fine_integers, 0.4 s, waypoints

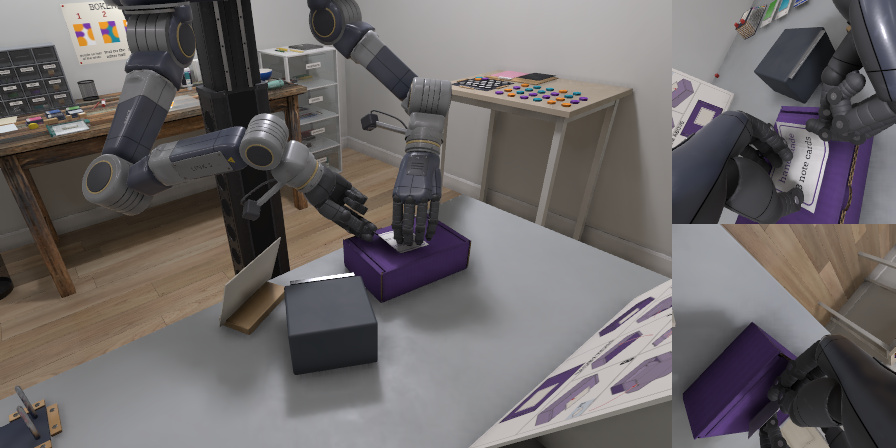R 517 -55 83, 80 39 -46, -60 52 -61, 0, tips 15 54 120, 23 48 125, 5 42 121, -10 43 56, -22 42 51. L 551 2 78, 1 -1 -100, -59 81 -1, 30, tips 15 -24 124, 21 -69 125, 4 -69 125, -12 -70 121, -28 -72 109. Base. Camera 1013 -469 473, -71 50 -50, 59 80 -5
51664,-5545,8312,-11637,16859,-1835,0,1525,5392,11950,2282,4841,12458,484,4208,12062,-983,4265,5630,-2204,4196,5094,55077,161,7821,-9756,29845,-216,3009,1491,-2411,12437,2107,-6893,12479,442,-6947,12508,-1223,-6966,12143,-2791,-7173,10937,0,0,0

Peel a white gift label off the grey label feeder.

51778,-5561,8412,-11626,16849,-1831,0,1882,7263,10768,1901,3460,11804,465,3561,11714,-1008,4292,5705,-2144,4178,5147,54916,279,6421,-9599,29888,-199,3041,1507,-2403,12434,2102,-6901,12504,444,-6950,12510,-1225,-7031,12147,-2785,-7220,10936,10,-41,-1
